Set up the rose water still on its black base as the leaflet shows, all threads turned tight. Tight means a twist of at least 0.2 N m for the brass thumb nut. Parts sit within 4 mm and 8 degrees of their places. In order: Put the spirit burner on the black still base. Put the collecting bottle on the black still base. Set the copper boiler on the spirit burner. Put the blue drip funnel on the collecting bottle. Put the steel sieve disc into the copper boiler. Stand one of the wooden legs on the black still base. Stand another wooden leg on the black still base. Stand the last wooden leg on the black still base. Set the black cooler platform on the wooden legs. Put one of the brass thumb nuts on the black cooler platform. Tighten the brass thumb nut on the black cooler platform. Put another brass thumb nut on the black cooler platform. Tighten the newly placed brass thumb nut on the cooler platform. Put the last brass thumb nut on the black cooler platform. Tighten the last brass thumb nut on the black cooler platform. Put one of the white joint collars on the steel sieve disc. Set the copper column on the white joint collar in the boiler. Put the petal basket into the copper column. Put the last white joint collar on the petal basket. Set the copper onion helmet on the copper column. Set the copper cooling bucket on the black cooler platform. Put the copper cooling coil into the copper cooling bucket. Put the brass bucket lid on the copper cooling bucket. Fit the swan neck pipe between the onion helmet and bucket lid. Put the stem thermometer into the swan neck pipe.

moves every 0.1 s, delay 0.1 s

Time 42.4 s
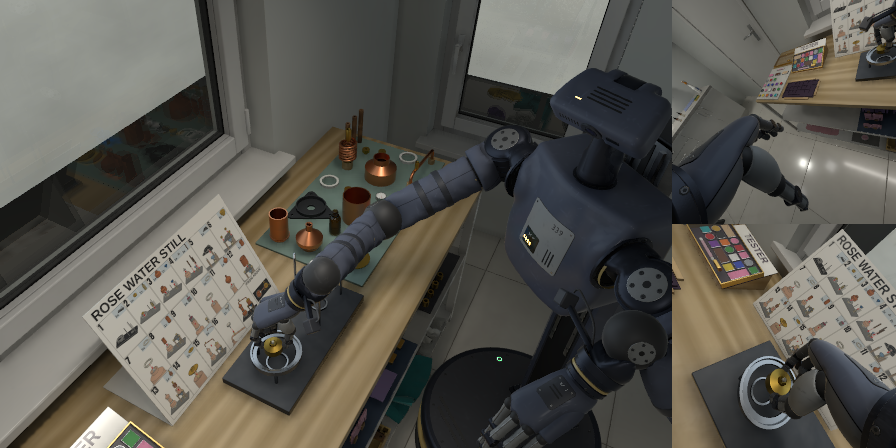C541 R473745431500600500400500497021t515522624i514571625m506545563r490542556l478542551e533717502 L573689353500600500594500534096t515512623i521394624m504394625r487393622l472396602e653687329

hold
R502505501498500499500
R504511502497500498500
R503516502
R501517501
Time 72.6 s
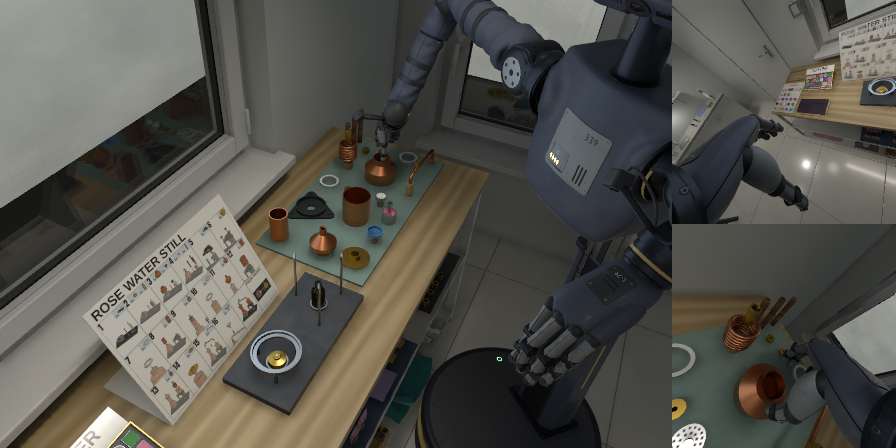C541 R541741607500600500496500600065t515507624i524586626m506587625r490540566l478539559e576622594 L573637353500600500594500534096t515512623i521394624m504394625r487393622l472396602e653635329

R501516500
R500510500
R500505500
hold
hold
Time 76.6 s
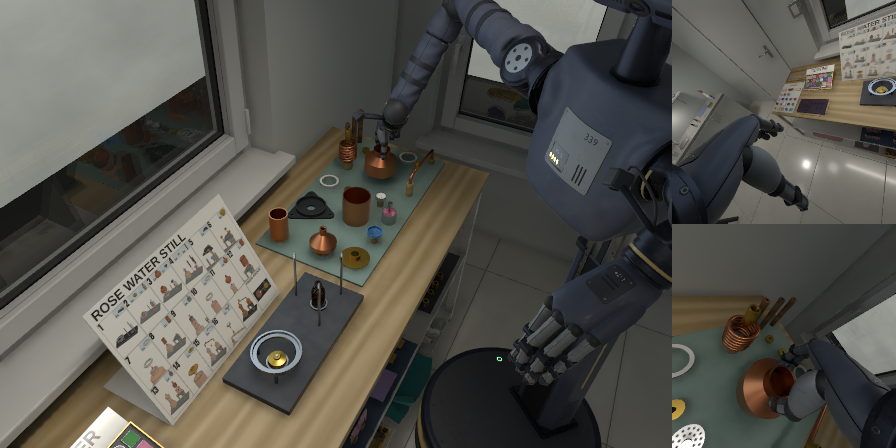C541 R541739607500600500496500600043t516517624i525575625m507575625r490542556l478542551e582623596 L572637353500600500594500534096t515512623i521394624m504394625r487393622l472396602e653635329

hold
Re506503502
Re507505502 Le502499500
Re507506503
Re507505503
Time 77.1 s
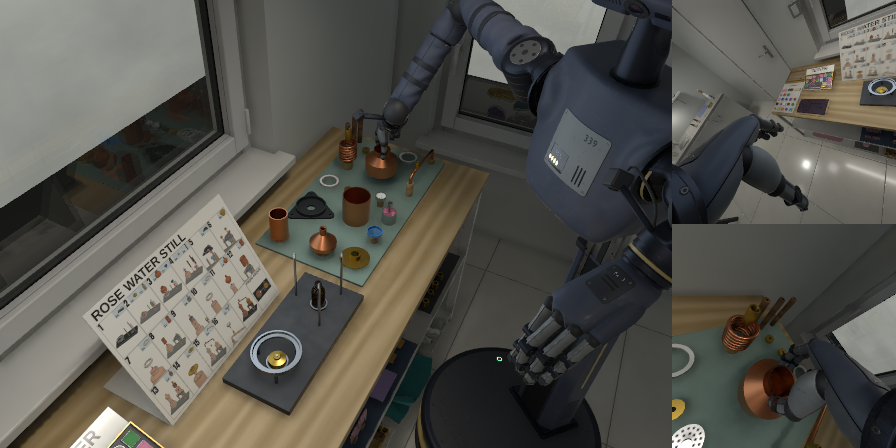C541 R541739607500600500496500600043t516517624i525575625m507575625r490542556l478542551e586626597 L572637353500600500594500534096t515512623i521394624m504394625r487393622l472396602e653635329

Re508506502
Re508507503 Le501501500
Re511508502 Le502499500
R500499500e511509502 Le501500500
Re513510501
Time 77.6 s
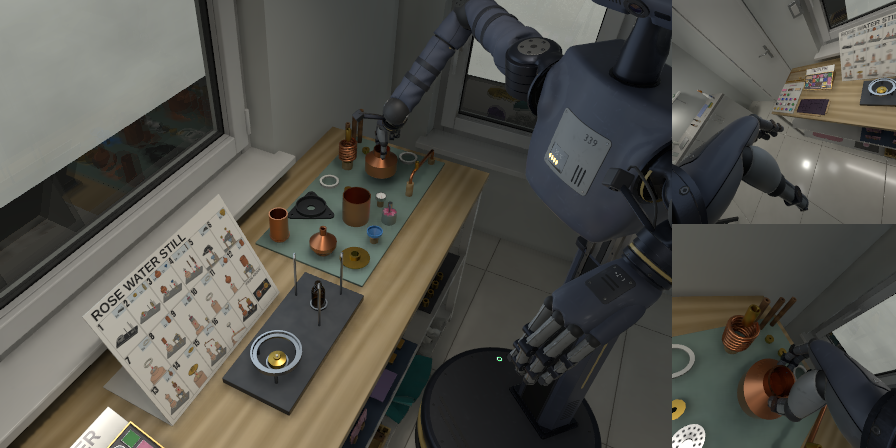C541 R541739607500600500496500600043t516517624i525575625m507575625r490542556l478542551e591629598 L573637353500600500594500534096t515512623i521394624m504394625r487393622l472396602e653635329

R501499500500501500500e513511501
Re515513501
Re515512501
hold
hold
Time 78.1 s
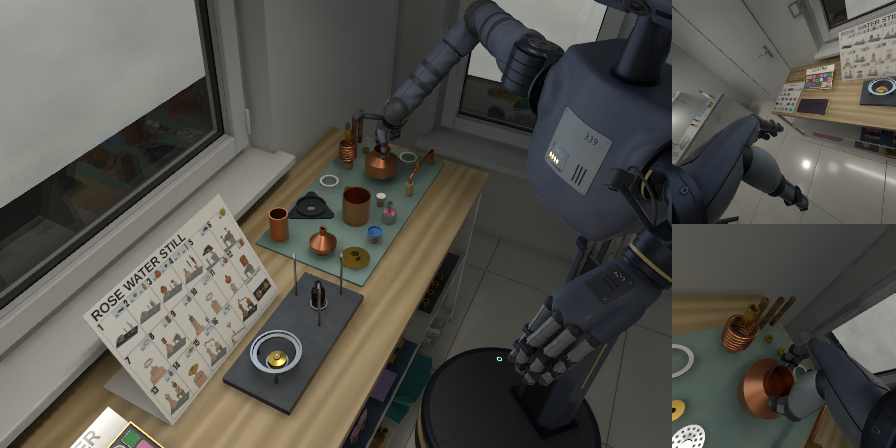C541 R541739607500600500497500600043t516517624i525575625m507575625r490542556l478542551e597635599 L573637353500600500594500534096t515512623i521394624m504394625r487393622l472396602e653635329

hold
hold
hold
hold
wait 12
R499490497500497500500
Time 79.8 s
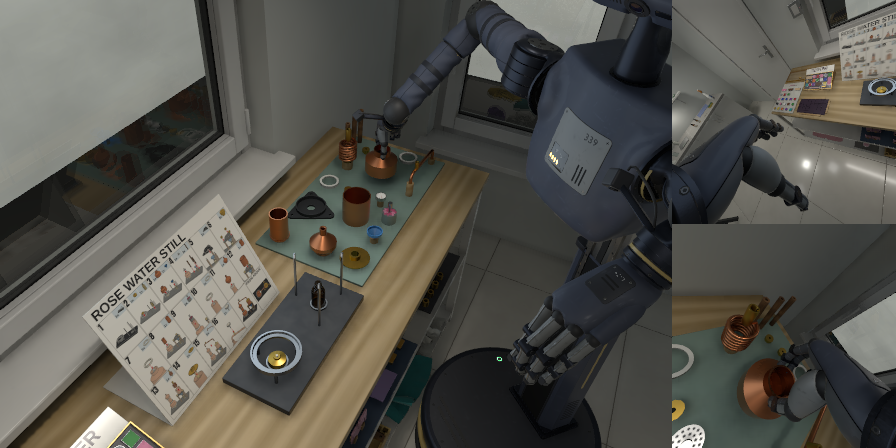C541 R541739607500600500497500600043t516517624i525575625m507575625r490542556l478542551e597635599 L573637353500600500594500534096t515512623i521394624m504394625r487393622l472396602e653635329

R497479494500494500500e513491502
R493470485500491500500e508484502
R487466474500487500500e502481502
R482467464500485500500
R479471459500484500500
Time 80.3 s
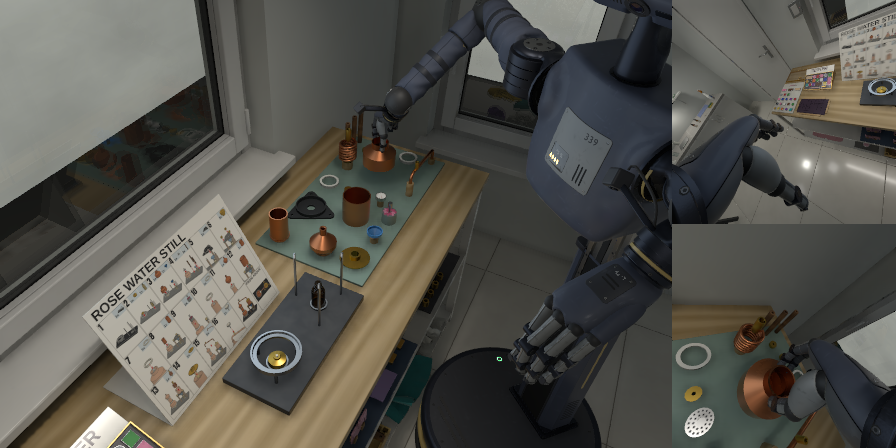C541 R537725598500600500480500598043t516517624i525575625m507575625r490542556l478542551e601628599 L573637353500600500594500534096t515512623i521394624m504394625r487393622l472396602e653635329

R477476456500483500500
R477479455500483500500
R477480454500482500500
R477481454500482500500
R477483454500482500500
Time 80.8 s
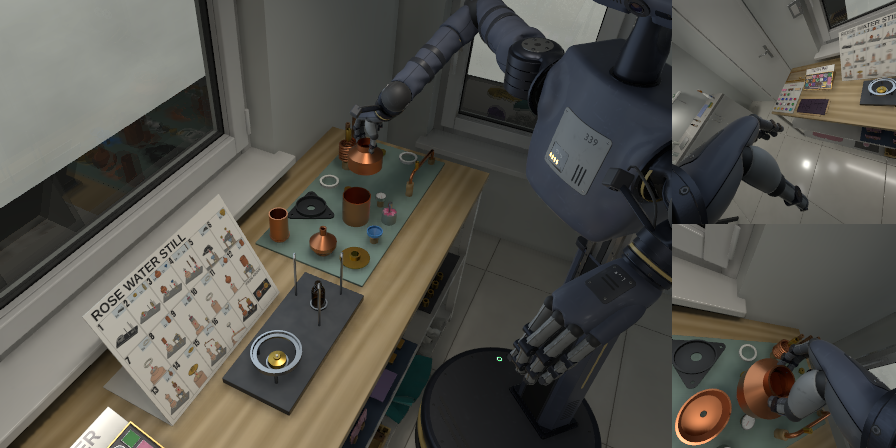C541 R524713574500600501449500586043t516517624i525575625m507575625r490542556l478542551e591628598 L573637353500600500594500534096t515512623i521394624m504394625r487393622l472396602e653635329

R476483454499482500500
R476483454499482500500
R476484454500481501500
R476484454500481501500
R476484454499482500500
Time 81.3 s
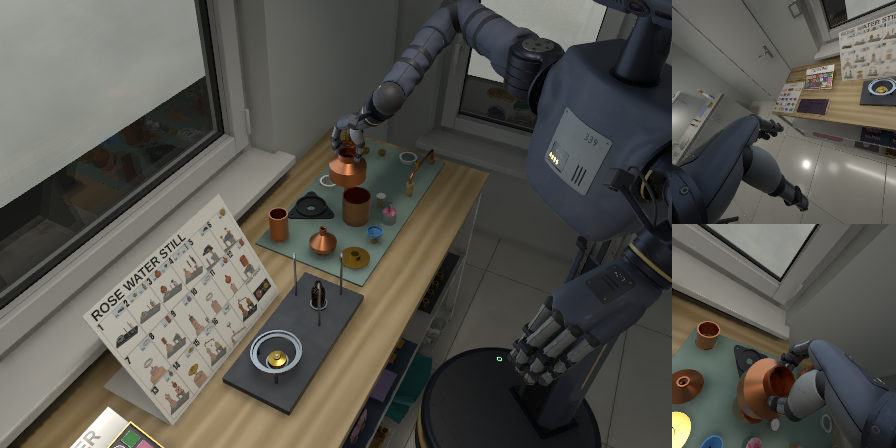C541 R511704548500600501422500563043t516517624i525575625m507575625r490542556l478542551e574629593 L573637353500600500594500534096t515512623i521394624m504394625r487393622l472396602e653635329

R476485454499482500500
R476485454500481500500e467497483
R475486453500482500500e465495480
R475487452500482501500e467495479
R477489452500482500500e469495476
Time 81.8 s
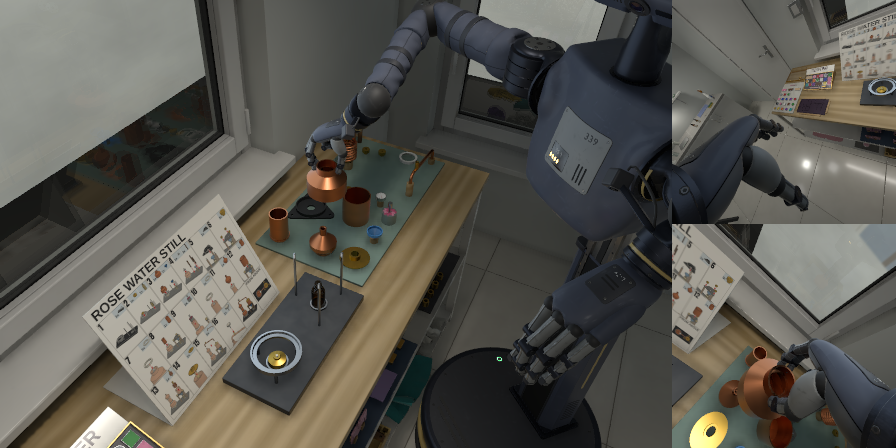C541 R497697523500600500405500533043t516517624i525575625m507575625r490542556l478542551e555628583 L573637353500600500594500534096t515512623i521394624m504394625r487393622l472396602e654635329

R478492451499483500500e470495474
R479496450499483501500e470496471
R482500449500483501500e471498469
R484504449500484500500e472500465
R485508449499485500500e475501466
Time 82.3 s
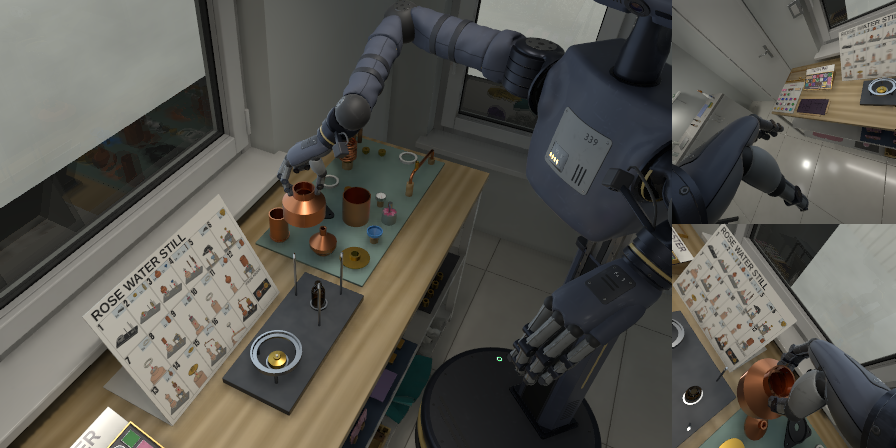C541 R485695495500600501400500500043t516517624i525575625m507575625r490542556l478542551e539626566 L573637353500600500594500534096t515512623i521394624m504394625r487393622l472396602e653635329

R487512449499485501500
R489515450500486501500
R491518450500486500500
R493520451499487500500e484511460
R494523452499488500500e487513460
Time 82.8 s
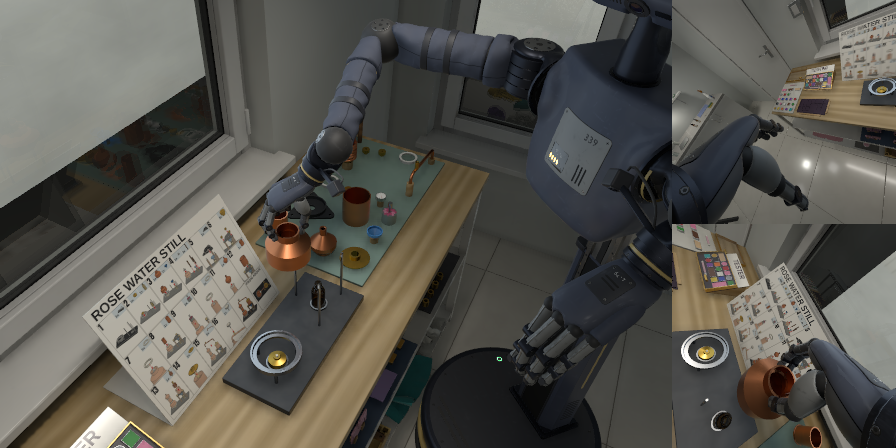C541 R478703467501600501404501472043t516517624i525575625m507575625r490542556l478542551e527631544 L573637353500600500594500534096t515512623i521394624m504394625r487393622l472396602e653635329

R494525452499489501500e489515457
R495526453499490501500i496480495m499482495r500501499e492515457
R495527455500490501500
R495528458500491500500
R496528463499493500500
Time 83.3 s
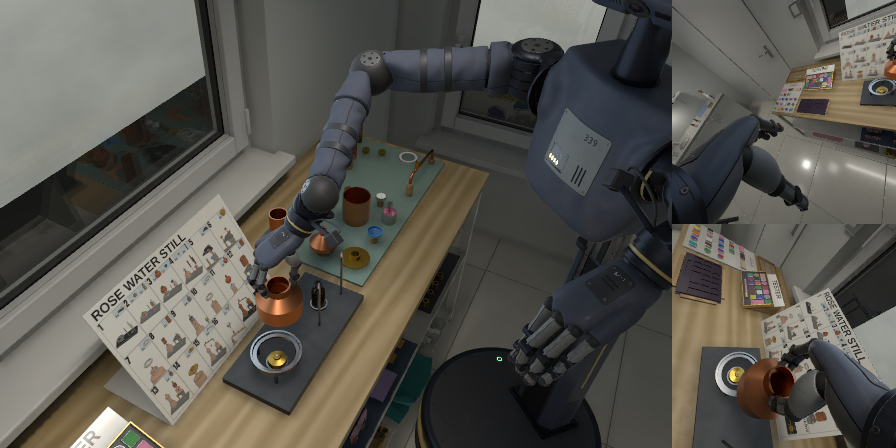C541 R475718440500600501412501453043t516517624i523575625m506575626r490543556l478542551e523640520 L573637353500600500594500534096t515512623i521394624m504394625r487393622l472396602e653635329

R498524476499495501500
R499519488500497501500
R499510497
hold
Rt501536489
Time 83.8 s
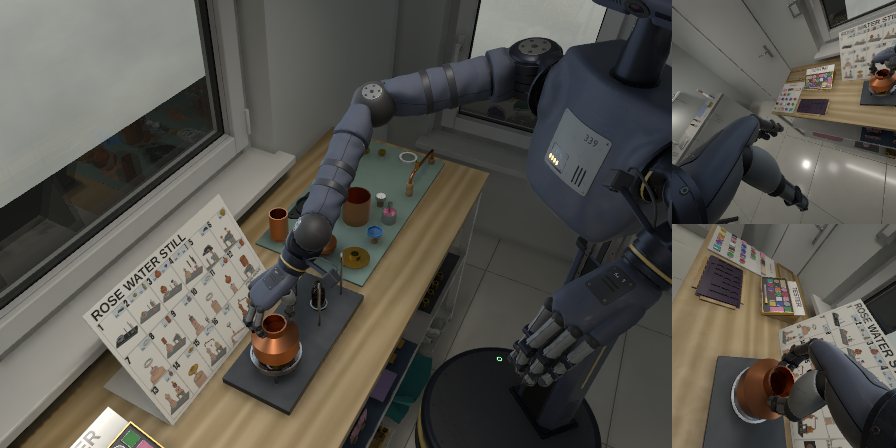C541 R474728430500600500415500447043t516517624i523575625m506575626r490543556l478542551e525646511 L572637353500600500594500534096t515512623i521394624m504394625r487393622l472396602e653635329

hold
hold
hold
R501500500
hold
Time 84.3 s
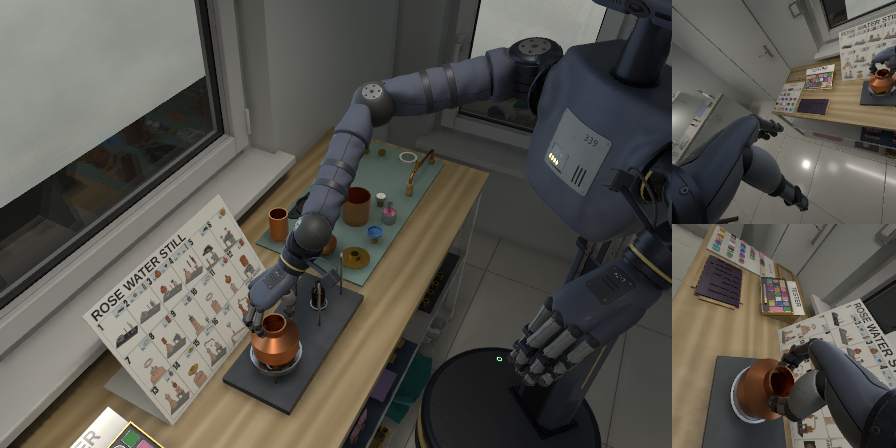C541 R474728431500600500415500447043t515517624i523575625m506575626r490543556l478542551e525646511 L573637353500600500594500534096t515512623i521394624m504394625r487393622l472396602e653635329

hold
hold
hold
Re503513505
Re506523508
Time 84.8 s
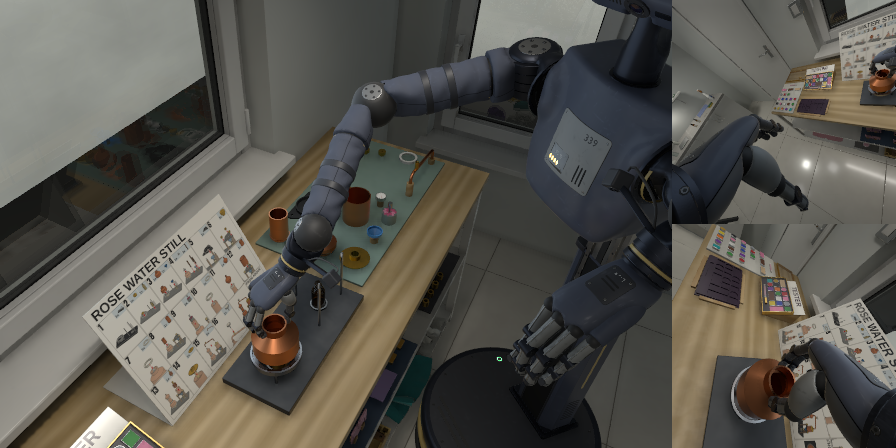C541 R474728430500600500415500447043t515517624i523575625m506575626r490543556l478542551e525649512 L573637353500600500594500534096t515512623i521394624m504394625r487393622l472396602e653635329

Re507524507
Re508524506
Re509525504
Re510524502
Rt501536489i498481496m501482494e511523500
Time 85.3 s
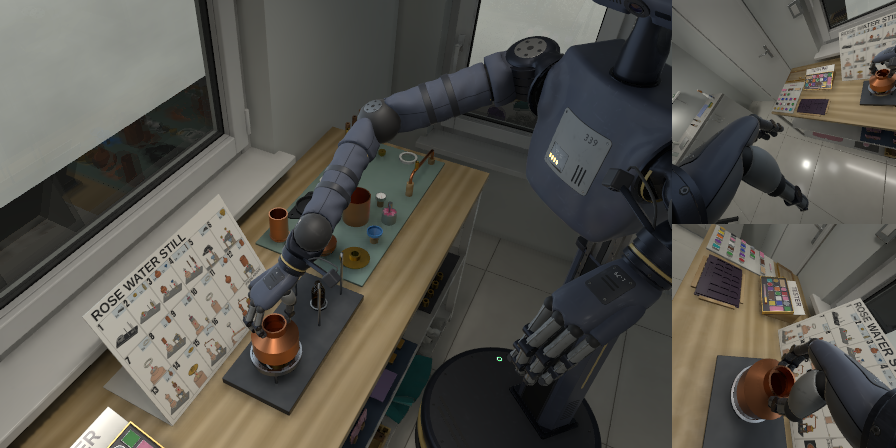C541 R474728431500600500415500447043t515517624i523575625m506575626r490543556l478542551e530662515 L573637353500600500594500534096t515512623i521394624m504394625r487393622l472396602e653635329

Re512523499
Re513523497
Re514522495
Re515521493
Re515521492
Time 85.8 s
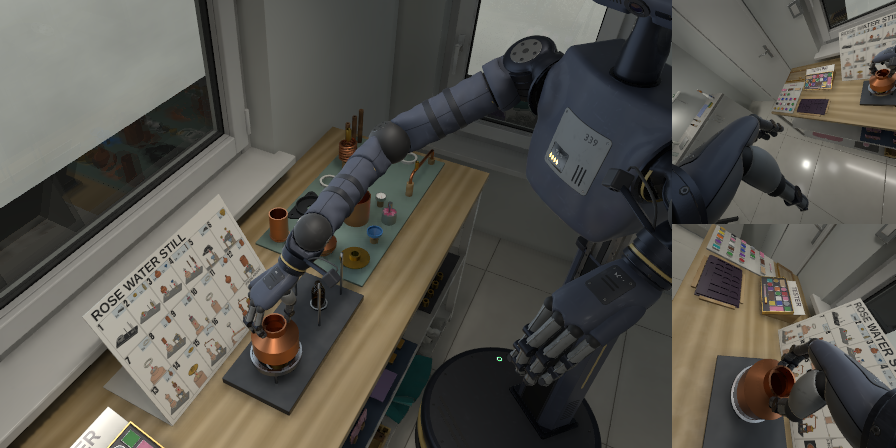C541 R474728431500600500415500447043t514517624i524575626m507575626r490543556l478542551e537674512 L573637353500600500594500534096t515512623i521394624m504394625r487393622l472396602e654635329

Re515520490
Re516518488
Re517517486
Re514513489
hold
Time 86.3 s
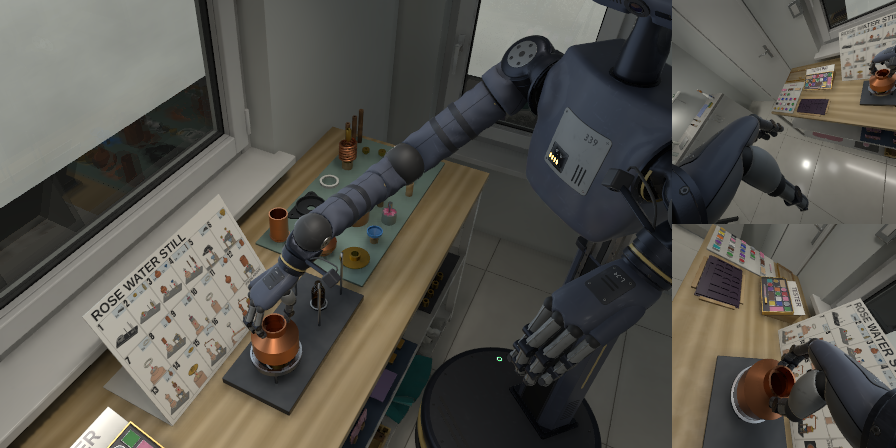C541 R474728431500600500415500447043t514517624i524575626m507575626r490543556l478542551e546684506 L573637353500600500594500534096t515512623i521394624m504394625r487393622l472396602e653635329

R500498500
hold
hold
hold
R501500500
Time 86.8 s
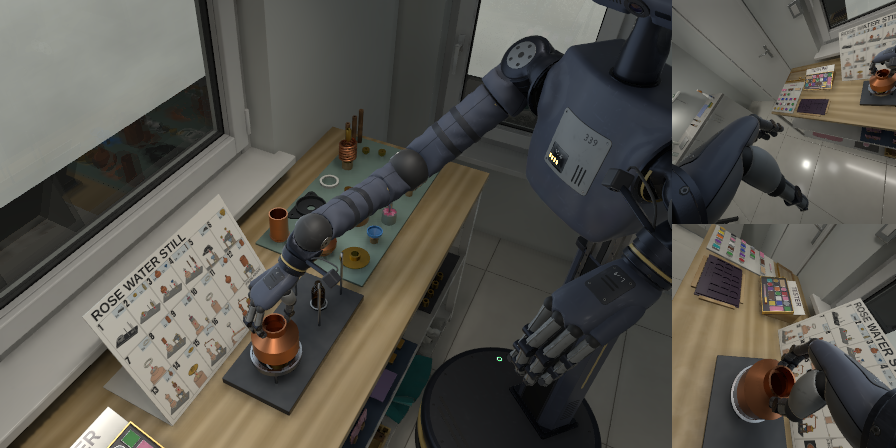C541 R474728431500600500415500447043t514517624i524575626m507575626r490543556l478542551e546684506 L572637353500600500594500534096t515512623i521394624m504394625r487393622l472396602e653635329

R500502500t504536489
R500504500
R500504500
R501504501
R501504501
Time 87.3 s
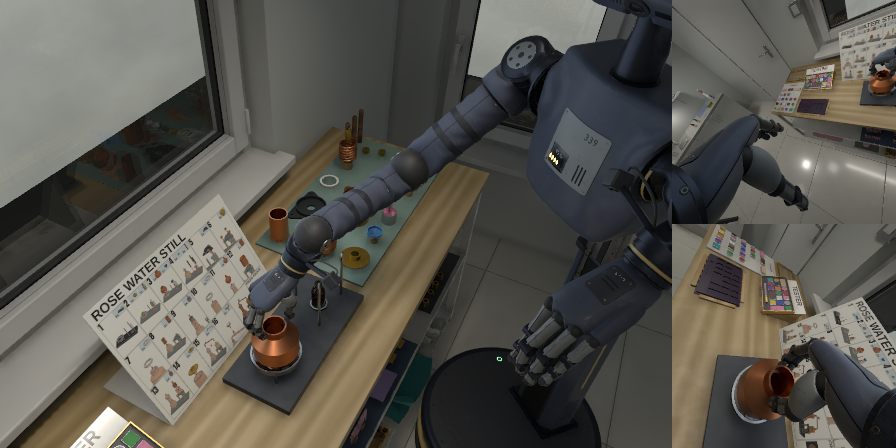C541 R474730431500600500415500447043t515517624i524575626m507575626r490543556l478542551e546685505 L572637353500600500594500534096t515512623i521394624m504394625r487393622l472396602e653635329

R500504501
R500503500
R500503500
R500502500
R500502500
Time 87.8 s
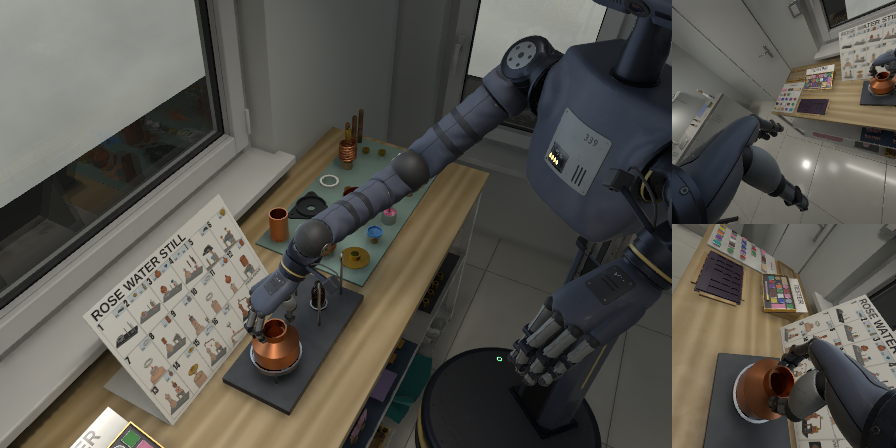C541 R474733431500600500415500447043t515517624i524575626m507575626r490543556l478542551e547685505 L573637353500600500594500534096t515512623i521394624m504394625r487393622l472396602e653635329

R501501500
R501501501
R500502501
hold
R500500500
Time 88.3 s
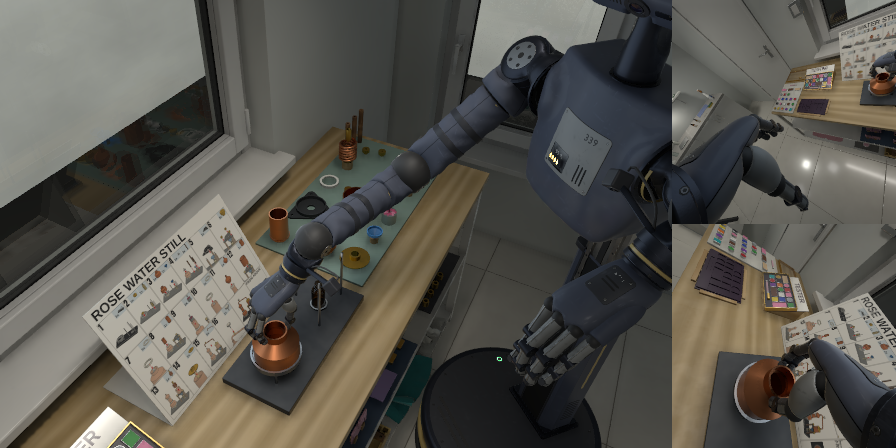C541 R474734431500600500415500447043t515517624i524575626m507575626r490543556l478542551e547685505 L573637353500600500594500534096t515512623i521394624m504394625r487393622l472396602e653635329

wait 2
R500501500t503526494i499486497m499487496
Rt501508499i500496499m500496499
Rt500499500i500501500m500501500
Rt500498500i499502500m501502500
Rt500497500i499503500m500503500
Rt500496500i499504500m500504500r500500501
Rt500494500i500508500m500507500r500499502l500500503
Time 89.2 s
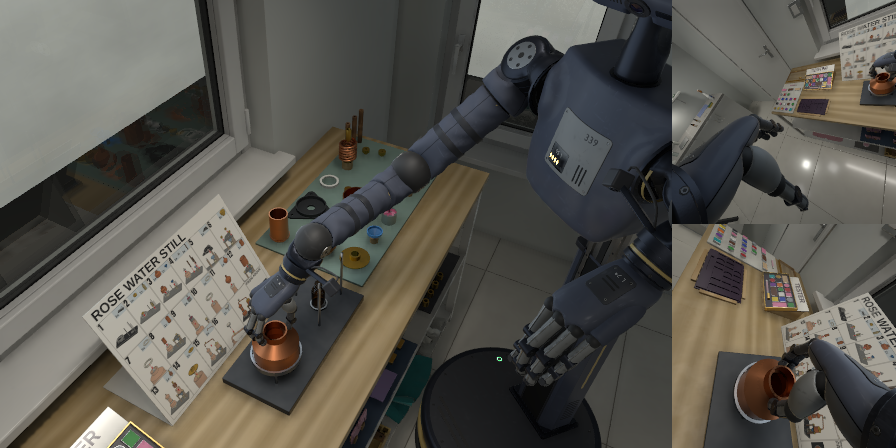C541 R474734431500600500415500447051t515513624i523579626m507578626r490543556l478542551e547685505 L573637353500600500594500534096t515512623i521394624m504394625r487393622l472396602e653635329

Rt500496500i500504500m500505500r500498506l501498505
Rt500499500r500499504l501498506
Rr500499506l500499503
Rt500501500r500499505l500500502
Rm500500499r500499503l500500502
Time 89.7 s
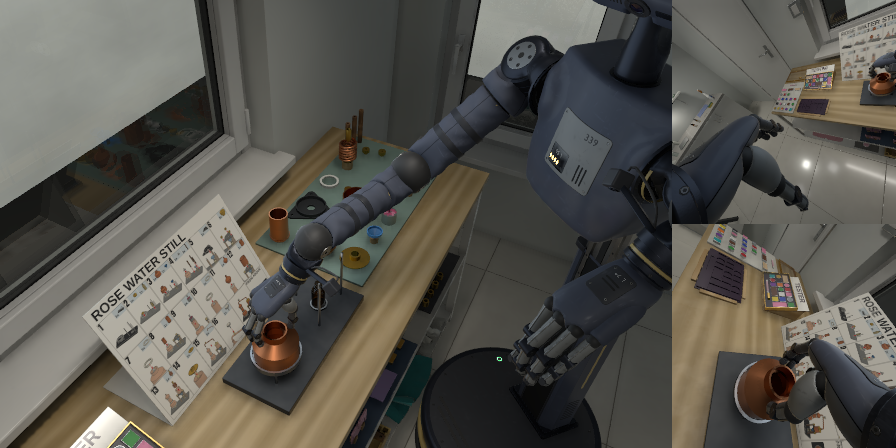C541 R474734431500600500415500447060t515509624i523584626m507584626r490541563l478540557e547685505 L573637353500600500594500534096t515512623i521394624m504394625r487393622l472396602e653635329

R500498500r500500502
R500490500
R501481502l501499501
R505473510500501500500
R511469519500502500500
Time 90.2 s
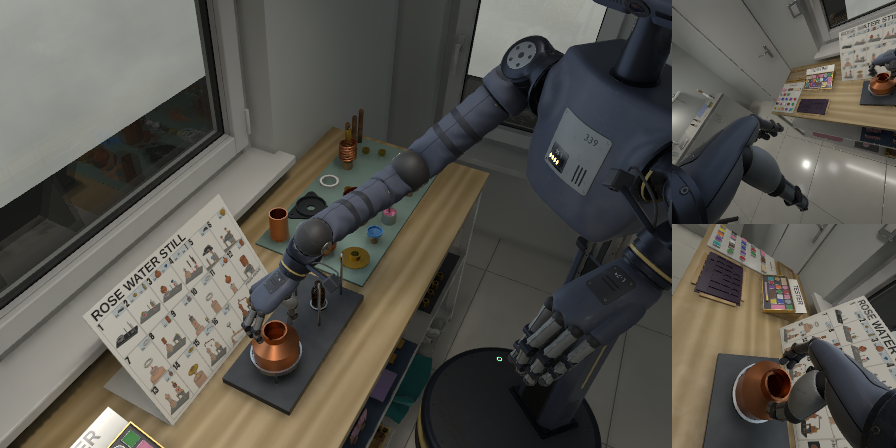C541 R474728432500600500415500447059t515510624i523584626m507584625r490540566l479539559e546685508 L573637352500600500594500534096t515512623i521394624m504394625r487393622l472396602e653635329

R517471530500502500500
R522475539500502499500
R524481544500503499500
R525485546501503499500
R527491546501502499500
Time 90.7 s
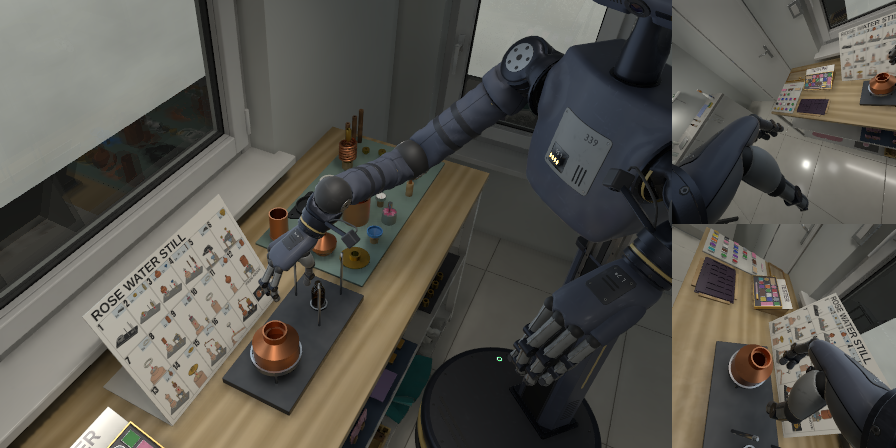C541 R485715451499600500413499451059t515510624i523583626m507584625r490540566l479539559e552690529 L573637353500600500594500534096t515512623i521394624m504394625r487393622l472396602e653635329

R527496546500502499500
R527502547500503499500
R527507547500503499500
R527513546500502499500
R526517545501502499500
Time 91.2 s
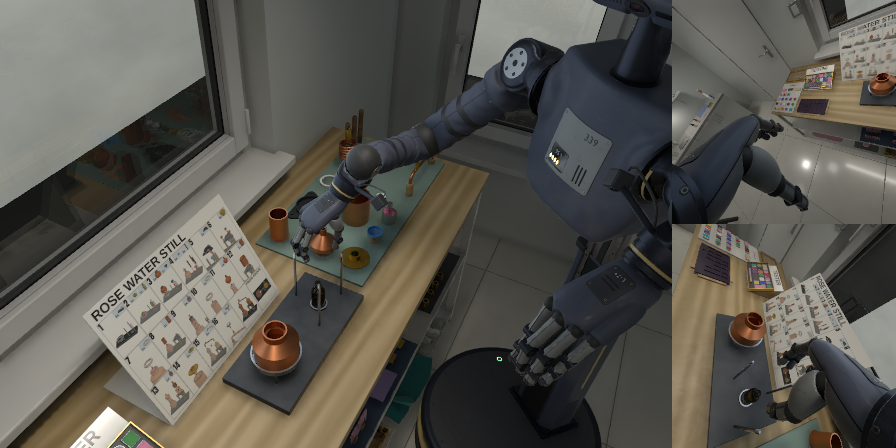C541 R500715476499600500410499455059t515510624i523583626m507584625r490540566l479539559e567690554 L573637353500600501594500534096t515512623i521394624m504394625r487393622l472396602e653635329

R525520543501502499500
R524521543500502500500
R524521543500502500500e535478542
R525522542500502500500e534474539
R525523542500502500500
